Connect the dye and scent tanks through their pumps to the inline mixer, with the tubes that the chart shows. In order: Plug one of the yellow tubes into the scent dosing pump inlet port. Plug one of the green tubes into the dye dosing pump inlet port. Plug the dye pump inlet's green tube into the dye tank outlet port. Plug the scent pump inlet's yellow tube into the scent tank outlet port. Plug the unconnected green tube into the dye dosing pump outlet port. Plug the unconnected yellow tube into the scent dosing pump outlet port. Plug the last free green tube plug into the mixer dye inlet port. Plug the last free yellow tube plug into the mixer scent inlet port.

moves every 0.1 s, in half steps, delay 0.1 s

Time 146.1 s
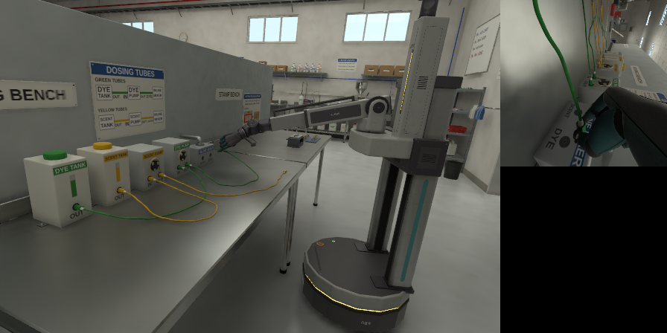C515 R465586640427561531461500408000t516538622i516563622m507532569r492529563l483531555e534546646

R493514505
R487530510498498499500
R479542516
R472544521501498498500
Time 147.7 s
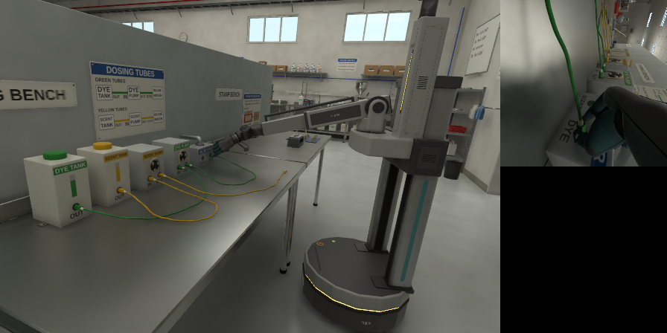C515 R455595645428562530462500408000t516538622i517562622m507532570r492529563l483531556e524554651

R495500503500496500500t502528485i504471488
R492500506500492500500t503529484i506469487
R491500508500490500500t503531483i506468486
R488500508500490500500
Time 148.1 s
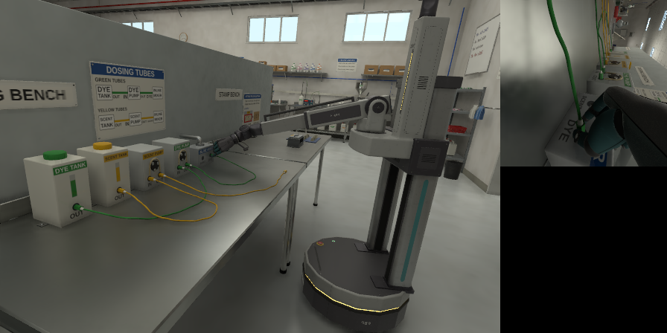C515 R455595645426562526467501406000t517539622i516562622m507532570r492529563l483531556e522554653

R485502508499490502500t501530483
R485502508499490502500
R484500510500492500500
R482498511500494500500
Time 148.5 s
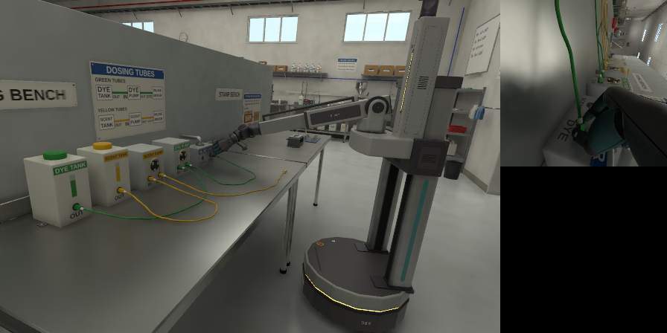C515 R454595646424562520474500403000t521539621i516562622m507532570r492529563l483531556e520554657

R480502512t496529484
R482504509
R499502502500500500500t500531482i506469487
hold
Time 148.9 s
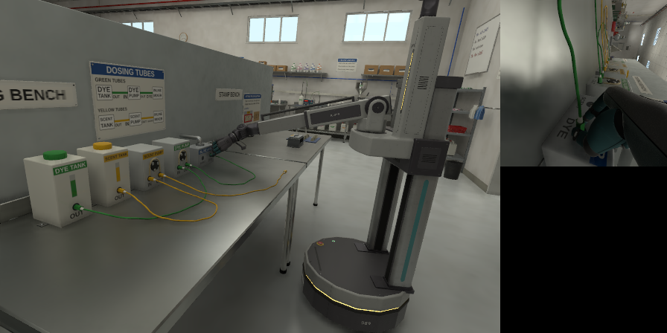C515 R453595646424562519476500403000t520539621i516562622m507532570r492529563l483531556e519554658

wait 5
R499500502
R500502500
R500502500t500528484i505471489m500500499
Rt500524488i504477492
Rt501527485i505473490
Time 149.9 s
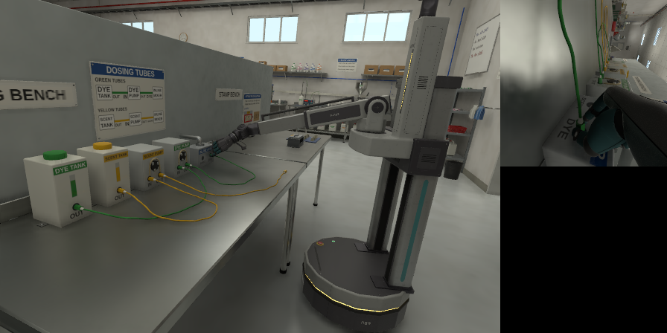C515 R453595646424562519475500403000t520539621i516562622m507532569r492529563l483531556e519554658

R500500500t501530483i506469488
Rt501531482i506468487
Rt501524487i505475491
Rt500509497i501492498r500500499
Rt500499500i500501500r500500499
Rr499500500
Rt500499499i500501500r499500500
Rr500500499
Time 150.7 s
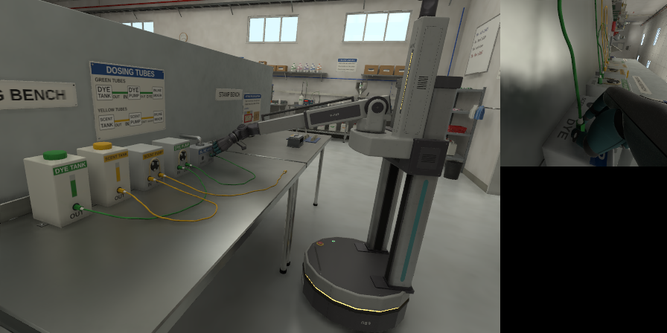C515 R453595646424562519476500403000t520537621i515565622m507532569r492528564l483531556e519554657

Rt500498499i500503500r500500499
R499500502t499491500i500507500m500500504r500500503l500500503
Rt497485501i500510501m500501506r500499505l500500509
Rt496489501i499507501m499502512r499501509l500500507
Rt496492501i499502500m499502511l500501509
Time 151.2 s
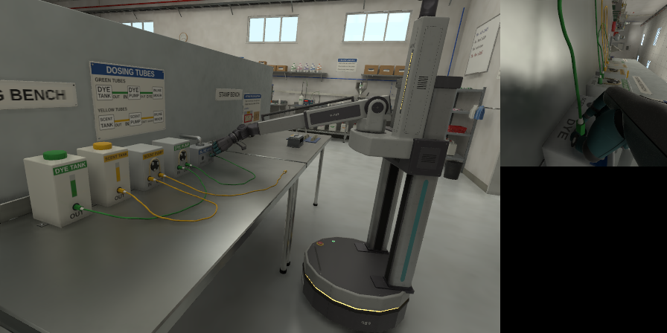C515 R453595646424562519476500403009t519528621i515573623m507533574r492528568l482530561e519554657

R499500502t496494501m500501504l500501506
Rt495494501i500497500m500501505r500501503l500501505
R500498503t494494501i500499500m500501503r500501503
R502494501t494494501
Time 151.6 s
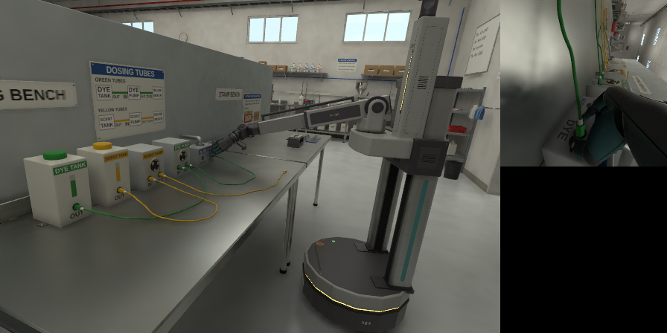C515 R454595646424562519476500403013t518525621i515572623m507534582r492530575l482531567e520554657

R506486500t494494501m500501503r500501502l500501502
R511478496m500501502l500501502
R523470491m500501502l500501502
R540466484t501502500
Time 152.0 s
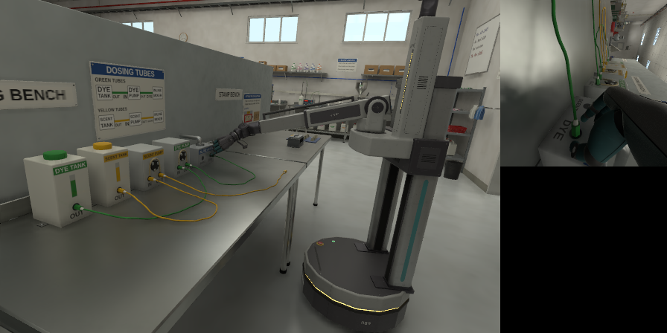C515 R456591645424562519475500403019t512520623i515572623m507535586r492531578l482532569e523550656

R565466473500508500500t503504500
R582468465500518500500
R578474467501528498500
R567482473501534498500
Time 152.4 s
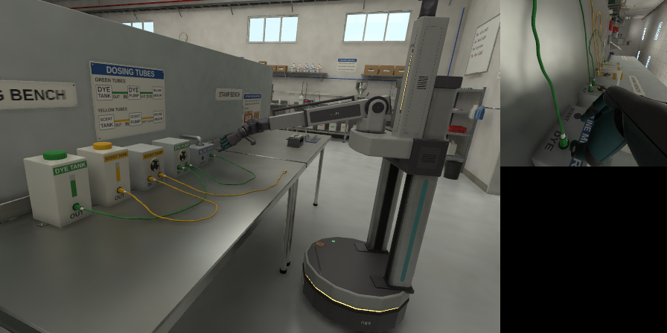C515 R471584639426562526466500406016t514523623i515572623m506536587r492531578l482532570e541543645

R559488477501536498500
R556490477501538498500
R555492479501538498500
R554496480501534498500
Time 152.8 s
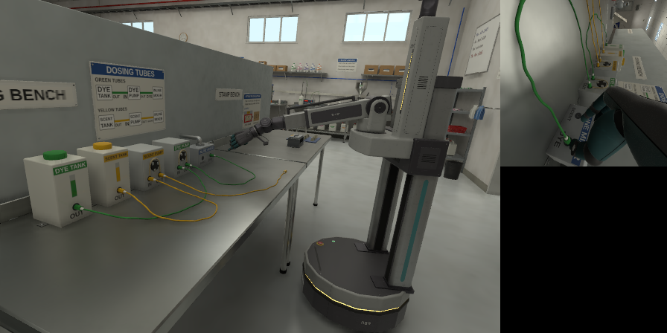C515 R485581634437563546441501419015t514523623i515572623m506536587r492531578l482532570e556540630

R548498480501532498500
R542500481503532497500
R542500481503534497500
R542500481501536498500
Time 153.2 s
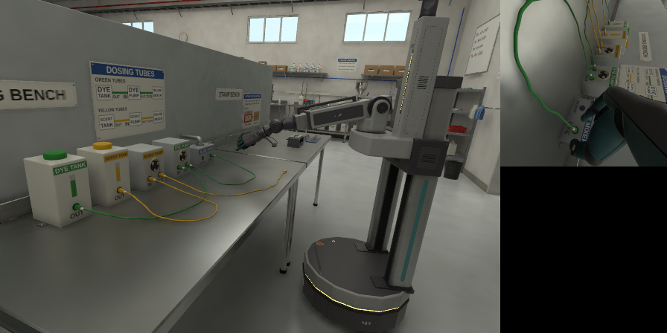C515 R496580629451563561424503436015t514523623i515572623m506536587r492531578l482532570e565538617

R544500479503538500500
R547502479504540498500
R549502479503540497500
R552502479501540498500
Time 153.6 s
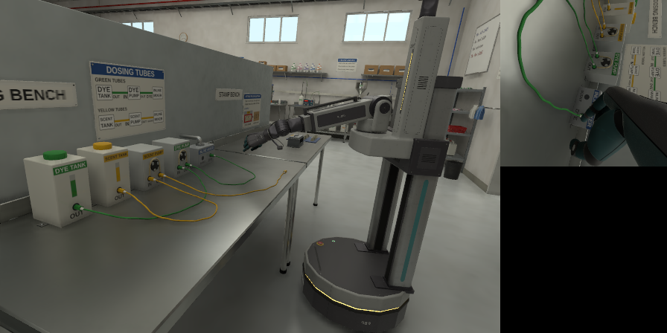C515 R507580625470562573409504459015t514523623i515572623m506536587r492531578l482532570e571538604

R554504480503540500500
R555506481503540497500
R557508480503540497500
R558510481503540497500
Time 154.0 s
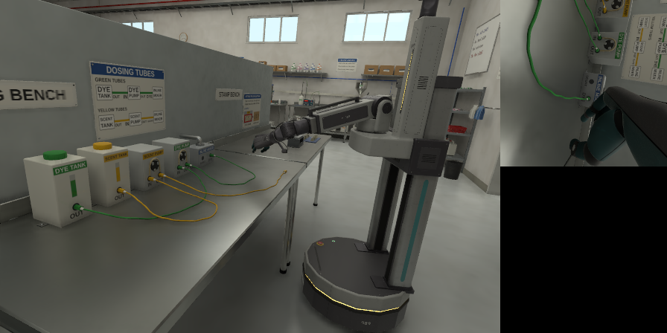C515 R520581620492561579401504487015t514523623i515572623m506536587r492531578l482532570e575539592

R561514484501540496500
R564516486501540496500
R564518486501540496500
R566522488501540496500
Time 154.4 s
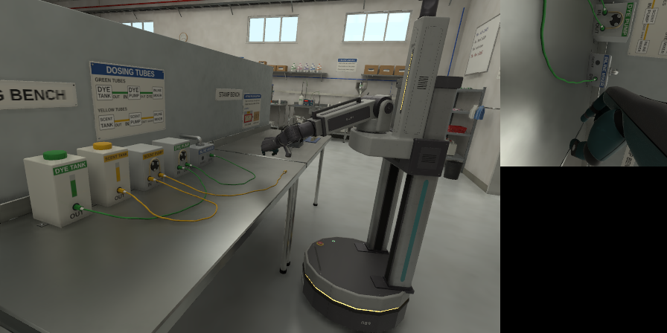C515 R535583616515560578401504516015t514523623i515572623m506536587r492531578l482532570e578542583

R563526488501538496500
R559530487501532496500
R549530489501522496500
R536524491500512494500
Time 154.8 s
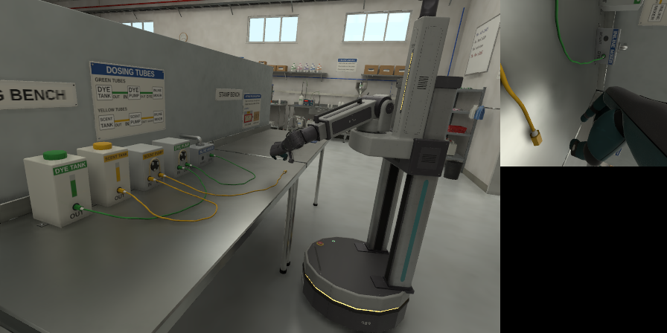C515 R549589612534559573408504539015t514523623i515572623m506536587r492531578l482532570e580547577

R524518494
R510508498500504497500
R502502501
hold
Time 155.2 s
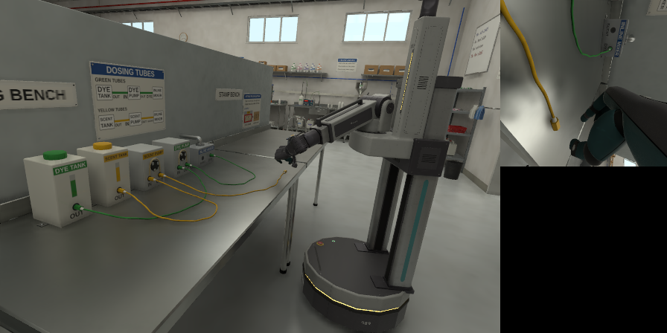C515 R554591611538559572410506543015t514523623i515572623m506536587r492531578l482532570e581548576

hold
hold
hold
B498496500
B496490500
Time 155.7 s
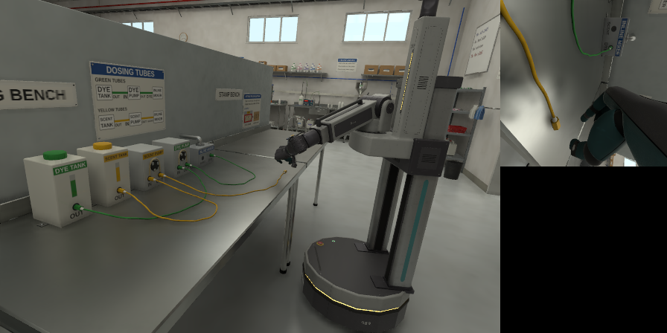C515 R554592611538558572410506543015t514523623i515572623m506536587r492531578l482532570e582548577

B496488500
hold
hold
hold
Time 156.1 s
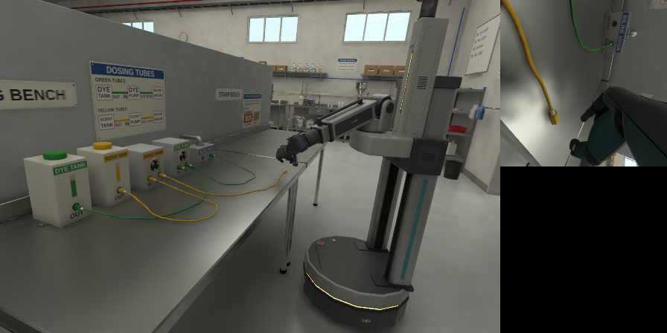C515 R555592614538559571410506543015t514523623i515572623m506536587r492531578l482532570e583548580

hold
hold
hold
hold
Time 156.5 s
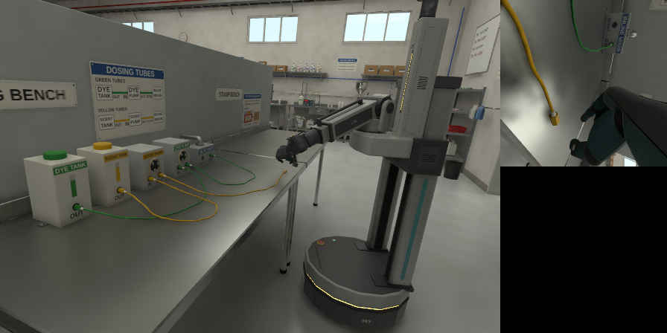C515 R556592614538559571410506543015t514523623i515572623m506536587r492531578l482532570e583548580

R499502502
R497510503
R499520504500498500500
R498530506
R498536506500496500500
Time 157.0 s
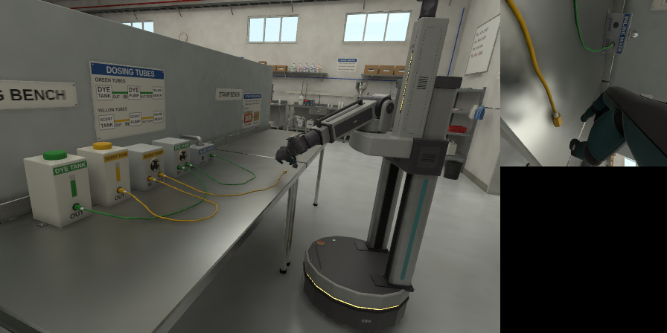C515 R556595615538558572410506543015t514523623i515572623m506536587r492531578l482532570e583552580

R499538504
R500538503499498502500
R497530503
R497520503
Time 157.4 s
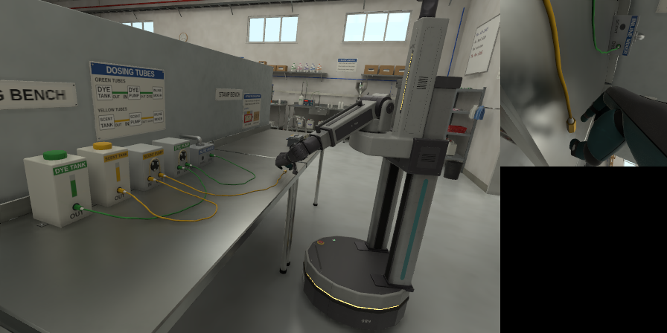C515 R556603615536559573409505541015t514523623i515572623m506536587r492531578l482532570e584558580

R499512502
R499508502
hold
R499502502
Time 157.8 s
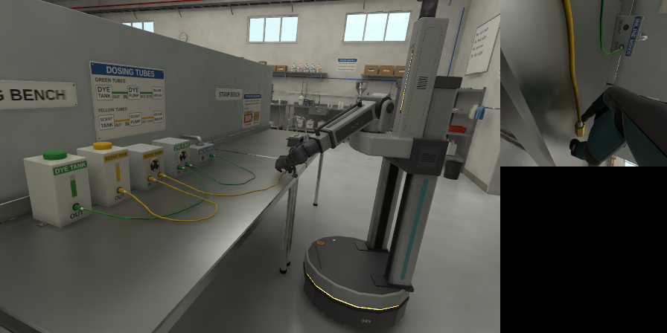C515 R555605615536559573409505541015t514523623i514572623m506536587r492531578l482532570e583560580

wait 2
Rt501505499i501493499
Rt500506499i501491499
Ri501492499
Rt500504500i500497500
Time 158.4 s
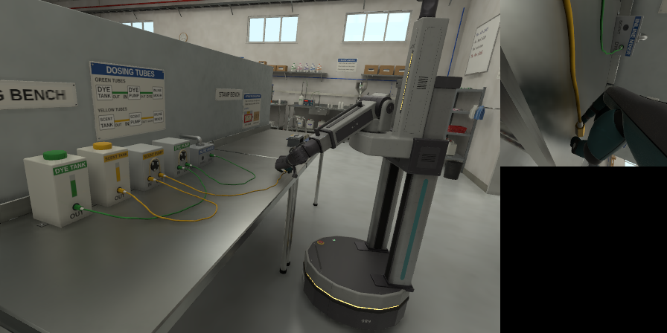C515 R555605615536559573409505541008t515528622i515567623m506536587r492531578l482532570e583560580

Rt500503500i500498500
Rt500503500
Rt500504500i500496499
Rt500504500i501495499
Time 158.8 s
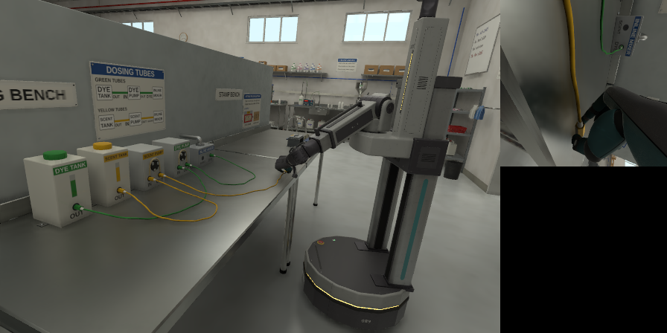C515 R555605615536559573409505541004t515532622i515566623m506536587r492531578l482532570e583560580

Rt500504500
Rt500504500i500499500
Rt500500499i499505501
Rt502512495i502491498m500500498r500500498l501500499
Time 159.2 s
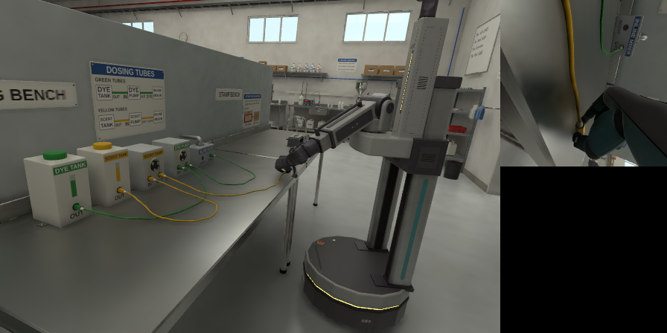C515 R555605615536559573409505541001t515535622i515565623m506536587r492531578l482532570e583560580

Rt503524489i504477493m500498496r500499496l501499496
Rt505532482i507466486m500498496l502499496
Rt504528485i506468487m500498496r500499496l502499496
Rm500498496r500499496l502500496
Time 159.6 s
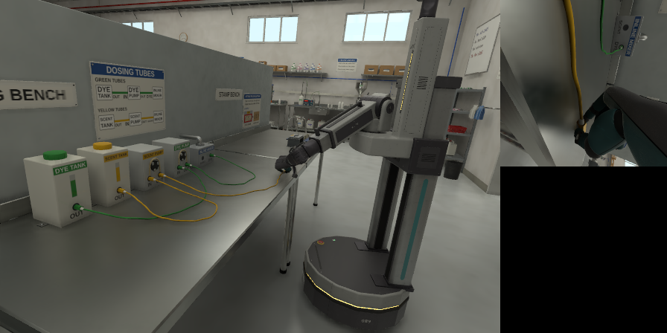C515 R555605615536559573409505541000t516540620i516562622m506535583r492530575l483531566e583560580

Rm500498496r500499496l501499496
Rm500499496r500499496l501499496
Rm500499496r500499496l500499496
Rm500499496r500499496
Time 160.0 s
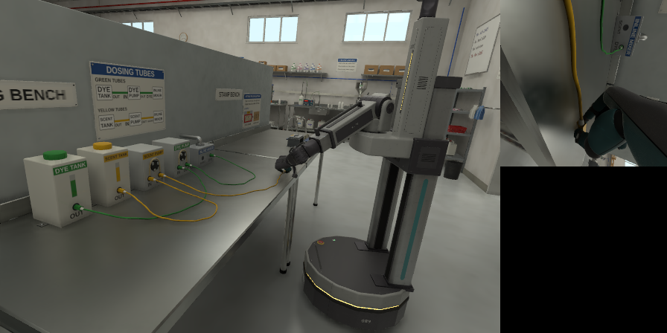C515 R555605615536559573409505541000t516539620i516563622m506533579r492529570l484530560e583560580

Rm500499496r500499496l500500498
Rm500499496r500499496l500501498
Rm500499496r500500496
Rm501499496l500501499
hold
Rm500500497r500501497
R497500503
R497492503
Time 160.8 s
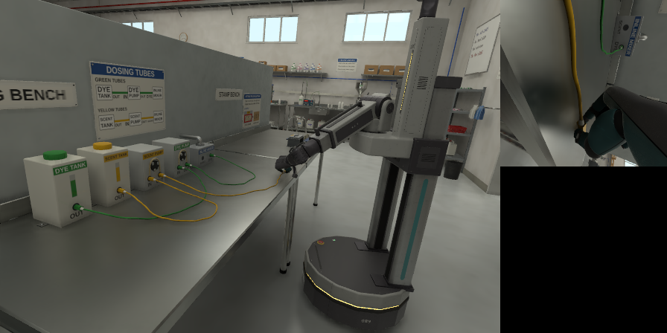C515 R555605615536559573409505541000t516539620i516563622m507532572r492529565l483531557e583560580

R493480505498498499500t503525487i505471489m500500498l501500500
R486470507t501517492i503480493l501500499
R472462508500494497500t500510496i502487497
R454458514500484494500
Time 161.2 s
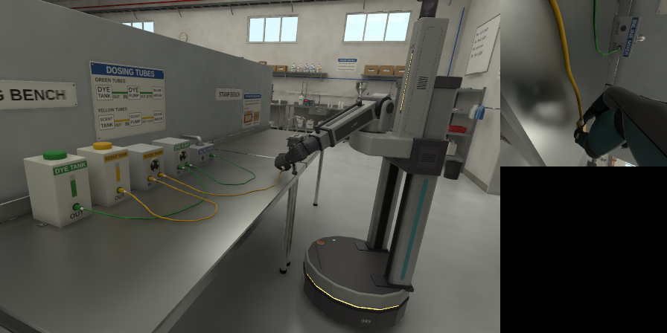C515 R553600616535559573408506540000t515539620i516563622m507532570r492529564l483531556e582554581

R443462520498476493500t501512495i503485496l500500501
R438468521496470492500t502516493i503481494
R435474521498464490500t502520491i503478493
R435480521496462492500t503523488i504475491l501500501
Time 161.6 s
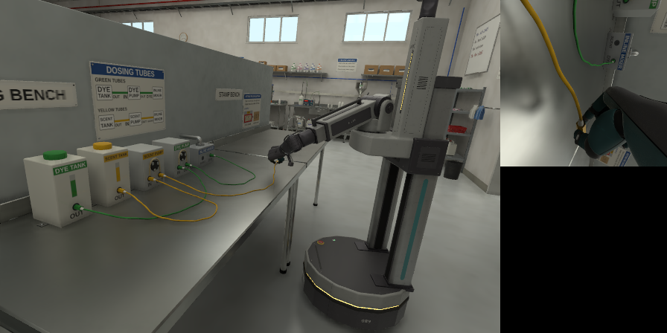C515 R540592619525559577403513521000t515538621i516563622m507532570r492529563l483531556e576547587

R434484522495462493500t504526486i505472489
R432484524494462495500t505529484i506469487
R431486523494462495500
R430488524493462496500t504528484
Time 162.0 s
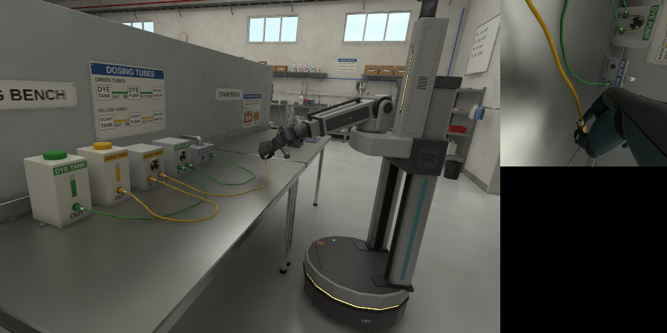C515 R525588624506560579402519493000t515539621i516562622m507532570r492529564l483531556e571542597

R430490524491462498500
R429490521490462499500
R429490519492462501500
R429492516492462504500
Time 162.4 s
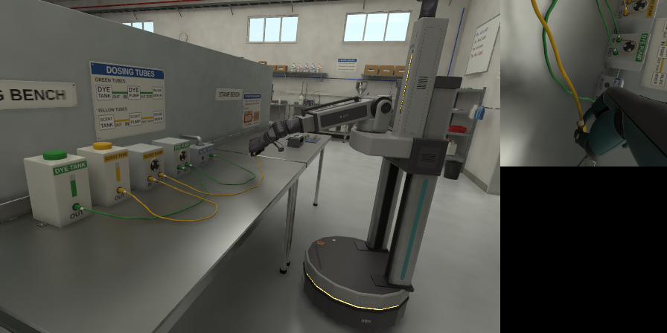C515 R509586628486565575409520465000t515539620i516562622m507532570r492529564l483531556e563538608

R427490512490462505500
R427490509492462506500
R428492502492464509500
R430496493492464509500
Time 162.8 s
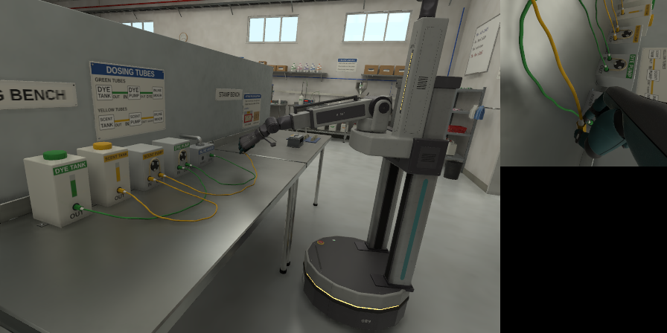C515 R492584630464568564421515440000t515539620i516562622m507532570r492529564l483531556e554538619

R433498483494462510500
R437500473492462512500
R438504471494464513500
R436506477496464515500
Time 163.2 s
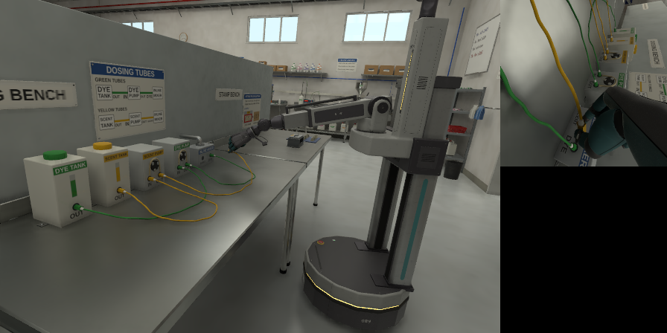C515 R477583625443567548440507420000t515539620i516562622m507532570r492529564l483531556e543540625

R434508486495468512500
R433508493497474510500
R440508496496482507500
R456508499497490503500
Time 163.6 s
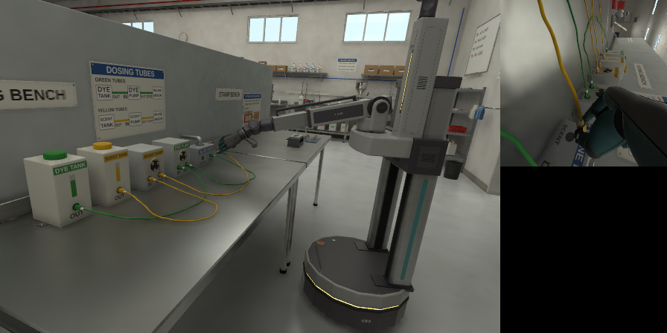C515 R462585621429562533458501409000t515539620i516562622m507532570r492529564l483531556e530545630

R473504501t504525487i505472489
R489500501499498502500t502517493i503480494
Rt502510496i502487497l501500500
hold
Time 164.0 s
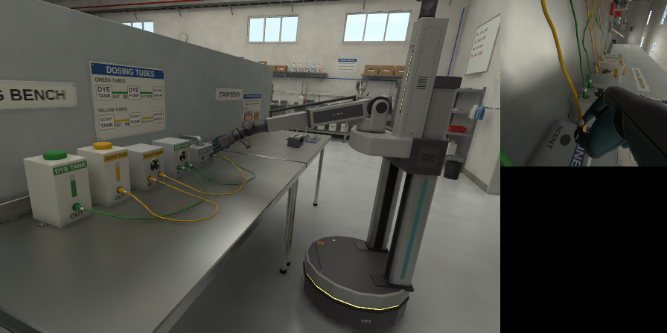C515 R457585621427562531461500408000t515539621i516563622m507532570r492529564l483531556e527545631

Ri502487497
R496510502t501512495i502488497l500500501
R489524507
R480536512500498497500
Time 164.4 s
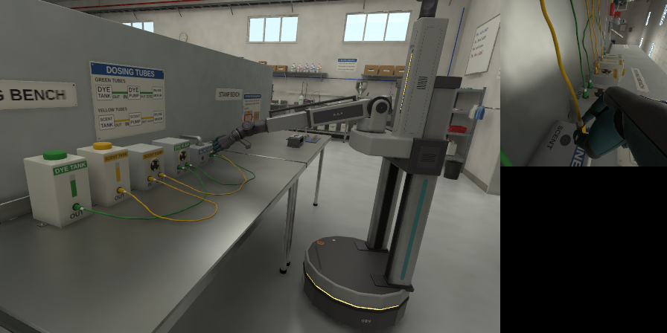C515 R457587621427562531461500408000t516538621i516562622m507532570r492529564l483531556e526548631

R473546514500496494500
R470538514498498496500
R471518512
R478504510
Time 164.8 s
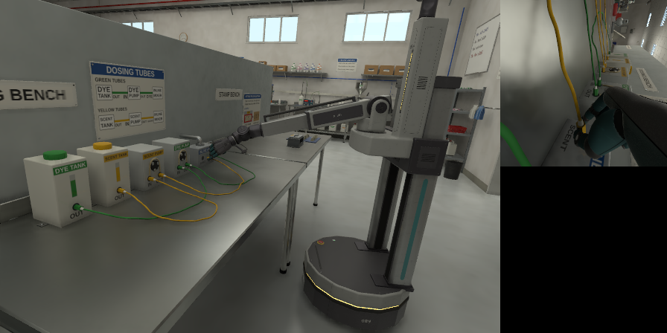C515 R451595624429564529462500407000t516538621i516563622m507532570r492529564l483531556e518554634

R485498508
R489498507
R489500507
R492500506
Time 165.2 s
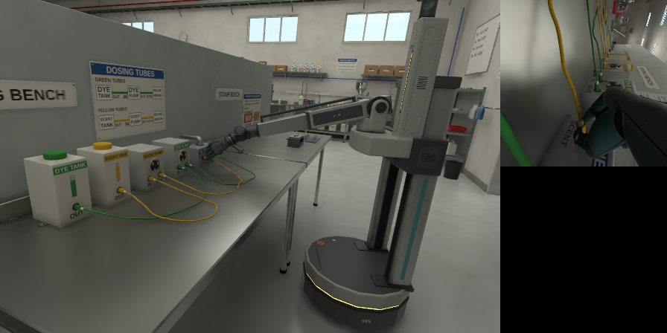C515 R448595625429564529462500407000t516538621i516563622m507532570r492529564l483531556e516554635

Rt501514495i502486496
Rt502517493i503482495
Rt502520491i503479493
Rt503523489i504475491
